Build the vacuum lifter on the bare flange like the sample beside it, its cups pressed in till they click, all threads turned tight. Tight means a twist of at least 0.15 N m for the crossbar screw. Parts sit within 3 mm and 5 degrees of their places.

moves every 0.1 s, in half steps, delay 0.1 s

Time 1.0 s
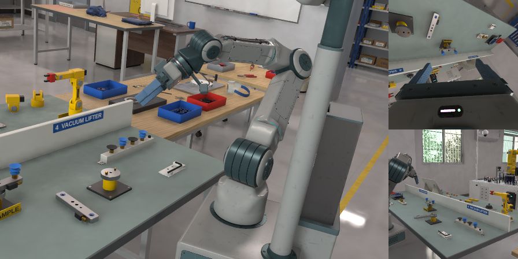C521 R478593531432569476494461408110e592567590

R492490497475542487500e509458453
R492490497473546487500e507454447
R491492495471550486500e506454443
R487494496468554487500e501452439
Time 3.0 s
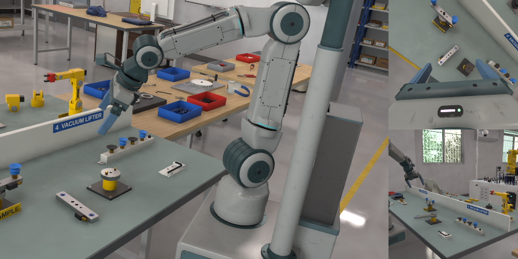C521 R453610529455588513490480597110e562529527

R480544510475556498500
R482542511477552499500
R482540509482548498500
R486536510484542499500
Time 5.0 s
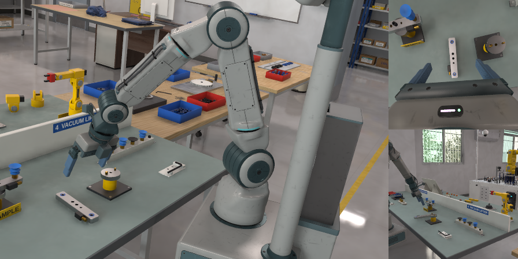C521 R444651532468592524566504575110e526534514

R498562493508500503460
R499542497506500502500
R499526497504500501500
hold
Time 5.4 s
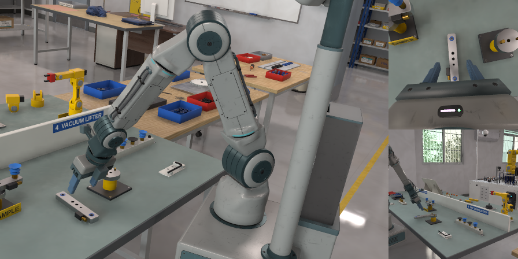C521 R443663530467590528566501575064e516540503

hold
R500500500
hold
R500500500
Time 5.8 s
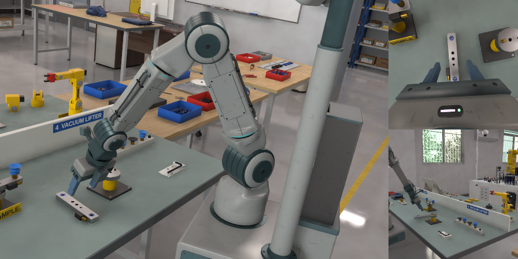C521 R443664530466590529566500575064e515541502

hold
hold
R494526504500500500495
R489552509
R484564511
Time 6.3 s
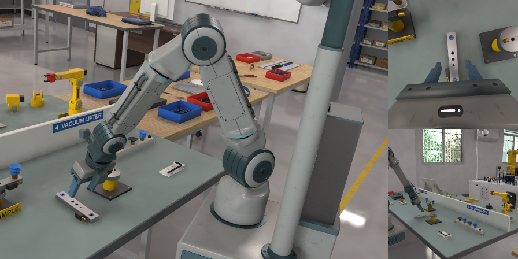C521 R443666531466590529566501575059e513543501

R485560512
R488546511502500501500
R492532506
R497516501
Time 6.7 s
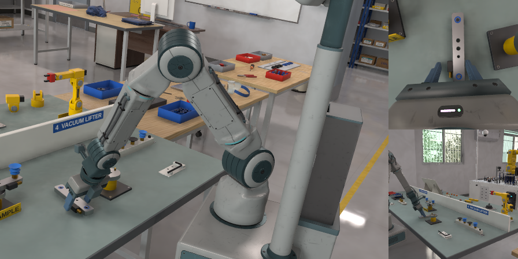C521 R439680533467589530566500575059e501552494

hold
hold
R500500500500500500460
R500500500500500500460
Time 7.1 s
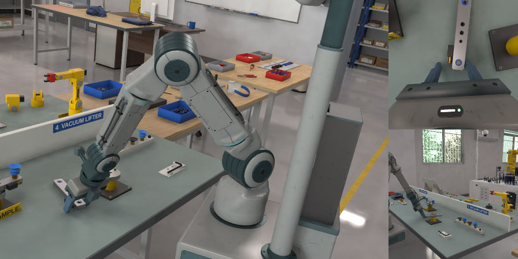C521 R439681533466589530566500575059e500554493

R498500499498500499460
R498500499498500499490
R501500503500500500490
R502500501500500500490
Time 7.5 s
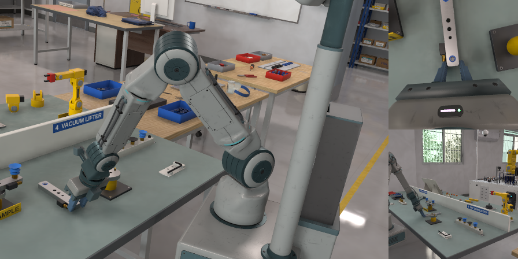C521 R439681533467590529566500575030e499554494

R500500500500500500490
hold
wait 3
R501472503501496498500
R503448505499490496500
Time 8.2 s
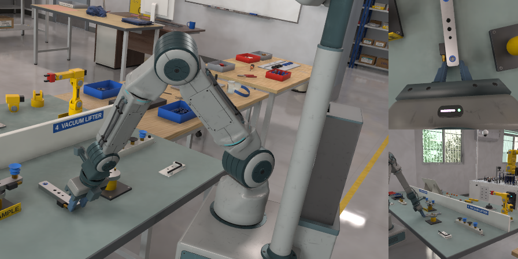C521 R439681533467590529566500575030e499554494

R508442513499476491500
R513448519497462489500
R512452521496454488500e544458614
R513456525496452488500e544470601
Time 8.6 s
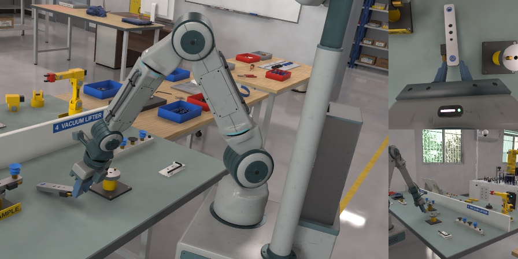C521 R441669536468592521548497588030e508543512

R515462526497450491500e544478588
R518464529496448492500e545484580
R520470536496448494500e541490573
R520480540494446498500e537496567
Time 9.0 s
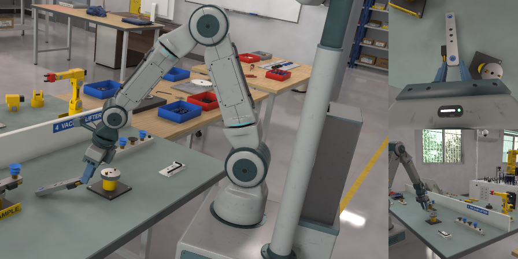C521 R445661542470595505511498599030e518538533

R523488545494444500500e531502565
R525494551494444500500e529508571
R527498551495444503500
R527498551494444506500
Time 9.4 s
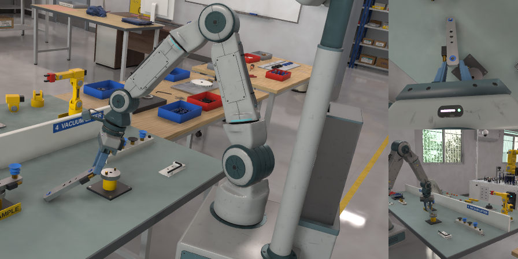C521 R449658550472595490474503597030e525538548

R527494551492446510500
R527492553492446512500
R525494546494448513500
R518500535494456513500
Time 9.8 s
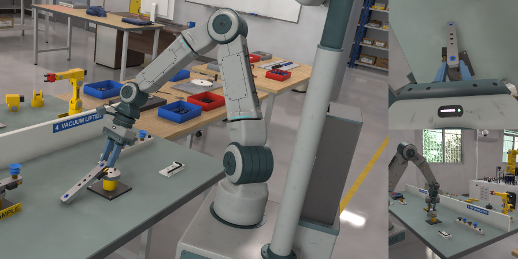C521 R456657563474592471433504574030e533542565

R512506521494466511500
R506510508495478509500
R502508501498488506500
hold
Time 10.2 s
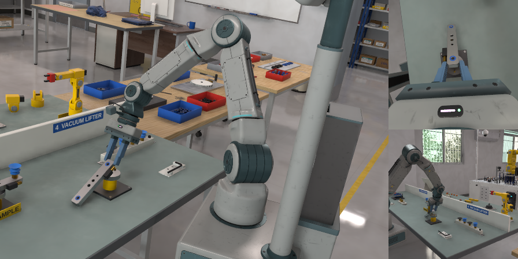C521 R458659567475589462418501557030e537548576

hold
hold
R500502500
hold
R500500500
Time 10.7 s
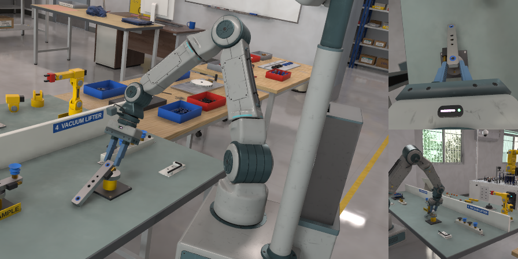C521 R458659567475589462417501556029e537548577

hold
hold
R503502503489500507500
R504502506479500514500
R506500508471500518500
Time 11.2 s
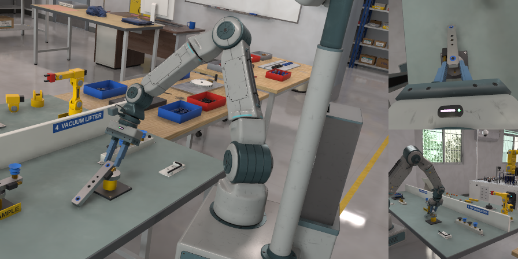C521 R458659567472586458417501556030e539550579

R506502508470500520500
R506502508470500520500
R507500511470502520500
R507498511472502520500
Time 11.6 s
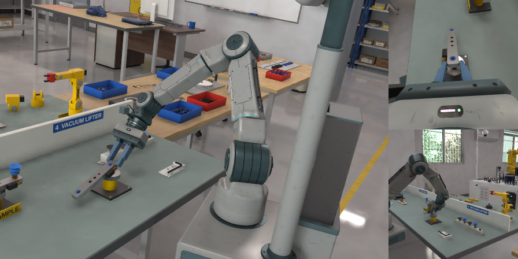C521 R460660569461571441417501556030e549562594

R506498508473500518500
R504498506479500514500
R503500503486500510500
R501500503492500506500
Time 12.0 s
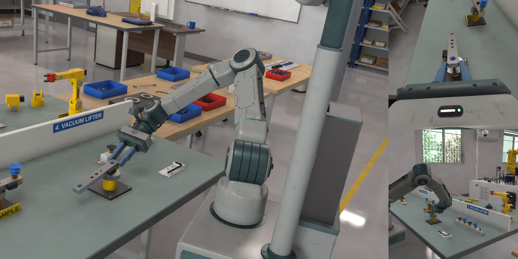C521 R461660571453554430417501556030e558575604

hold
R500498500
hold
hold
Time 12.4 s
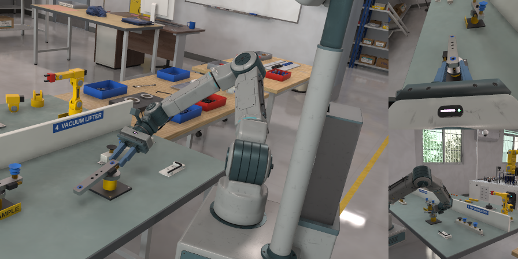C521 R461660571453552429417501556030e559578606

hold
R501508498499500502500
R501514498
R500518500
R498520499
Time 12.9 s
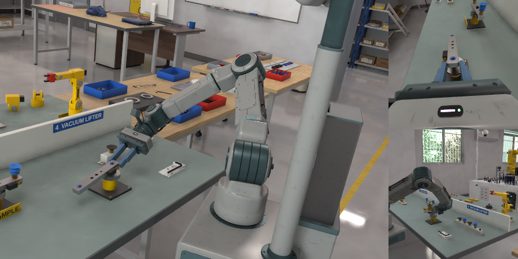C521 R461661571452551429417500556030e560580607

R498520499
R499520497
R498518499
hold
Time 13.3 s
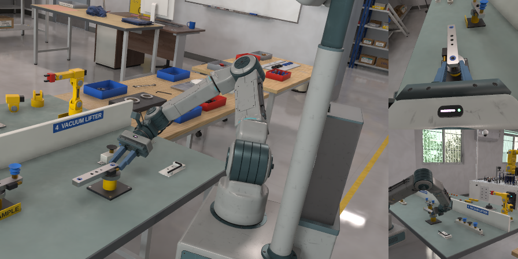C521 R461663571452550428417500556030e560582608

hold
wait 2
R500502500
R500488500
R500478500
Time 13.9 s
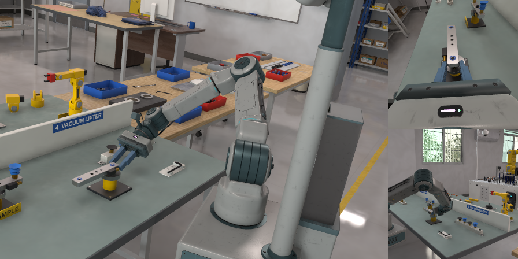C521 R461663571452550428417500556030e560582608

R502476501
hold
hold
R498498499497500501500
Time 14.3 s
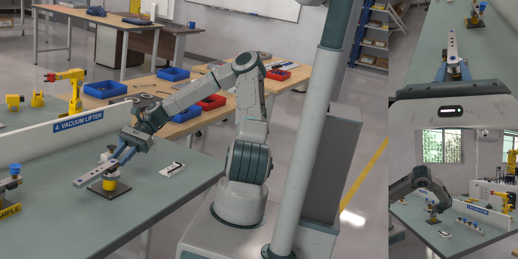C521 R461659571453552429417500556030e560578606

hold
hold
hold
R500508500
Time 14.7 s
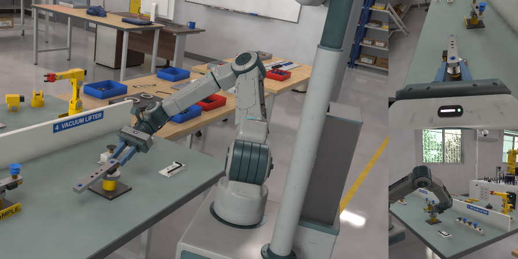C521 R461659571452552429417500556030e560578606

R498518499
R498524499
R500522500
R500522500
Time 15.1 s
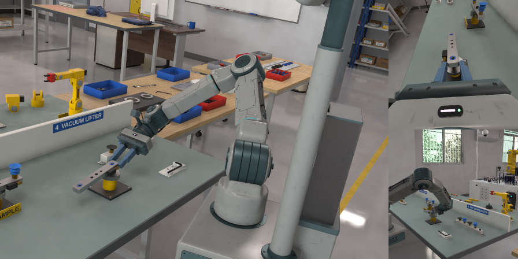C521 R461661571452550428417500556030e560581607

R500522500
R499518497
hold
hold
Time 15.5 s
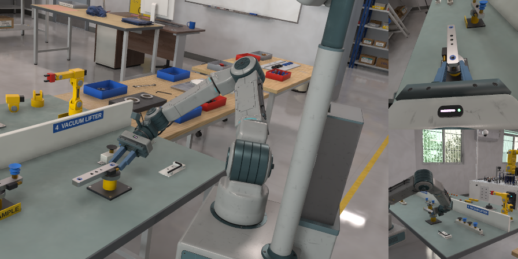C521 R461663571452550428417500556030e560583608

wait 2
R500502500
R500490500
R502480501
R502478501
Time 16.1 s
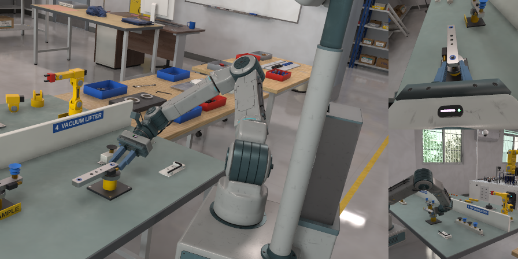C521 R461662571452551429417500556030e560581607

R501486503
hold
hold
hold
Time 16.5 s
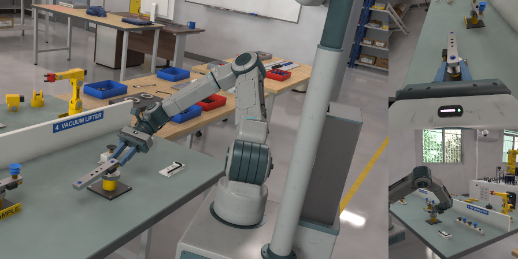C521 R461660572453552429417500556030e560578606

hold
R500508500
R503518499500498500500
R502524501e487502502
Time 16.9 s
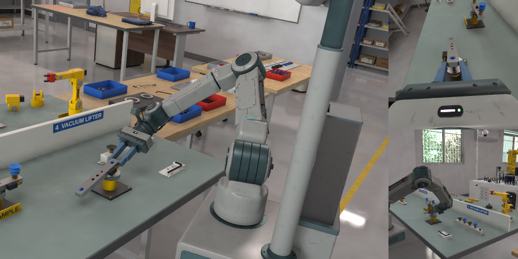C521 R461660571452551429417500556030e560579607

R500522500e485498499
R498520499e491504503
R500520500e494508504
R500518500e495506503
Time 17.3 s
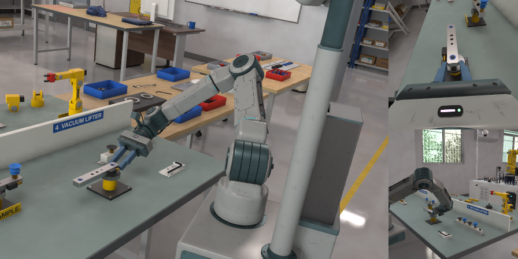C521 R461663572453551428417500555030e559580607

Re496504501
hold
hold
hold
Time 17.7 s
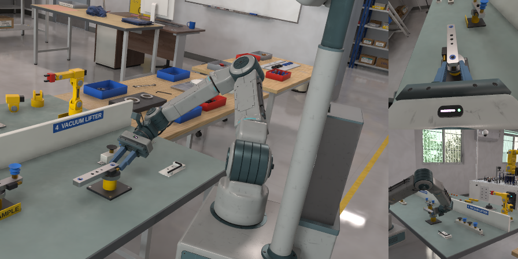C521 R461663572452550428417500555030e559582608

R500502500
R502488501
R502480501
R502478501
hold
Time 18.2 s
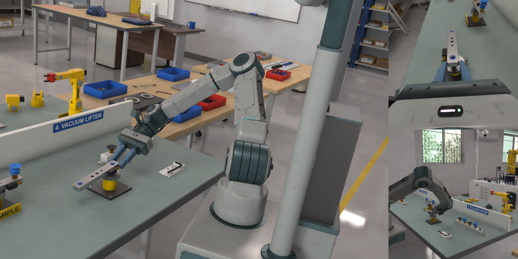C521 R461661572453553429417500555030e559578606

R499496502
hold
hold
hold
R508502509
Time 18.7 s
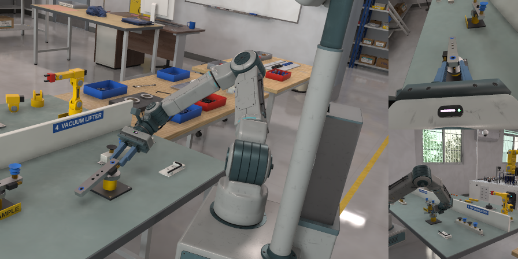C521 R461660572453552429416500555030e559577605

R516504516500502500500
R520508521
R520510521
R517510525
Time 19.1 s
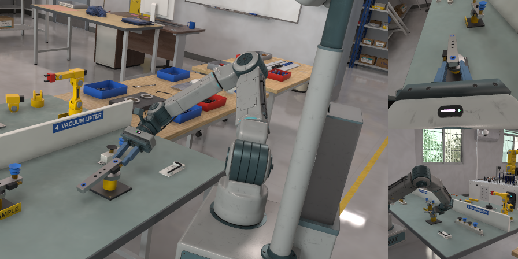C521 R464660574452551429417500556030e562578606

R518508527
R518508527
R515506524
R514504521
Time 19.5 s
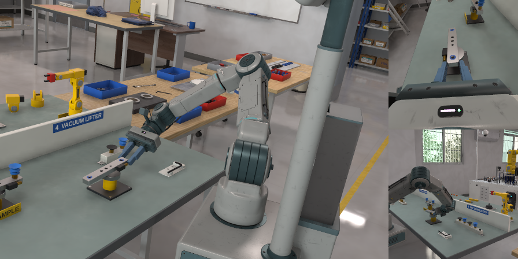C521 R467661579452552429417500556030e564579606

R512504521
R511504518
R508502513
R506500508
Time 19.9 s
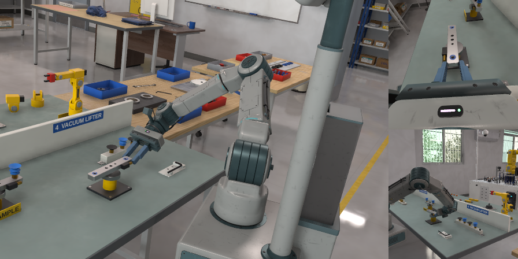C521 R471662584452552429417500556030e566580606

hold
hold
hold
R496500501500498500500
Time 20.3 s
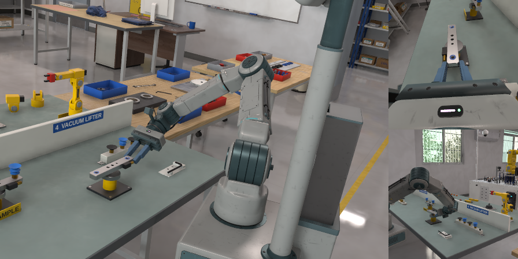C521 R471662585453552429417500556030e567580606

R493500502500496500500
R493500502
R496500501
R499500502
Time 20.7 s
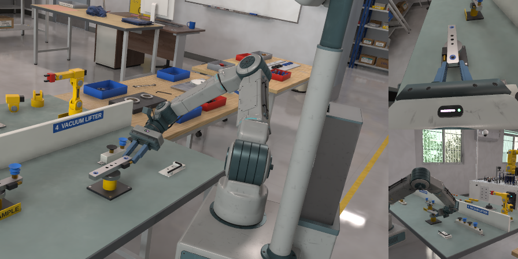C521 R470662585454552428416500554030e565580607

R499502502
R501504503
R501506503
R501508503
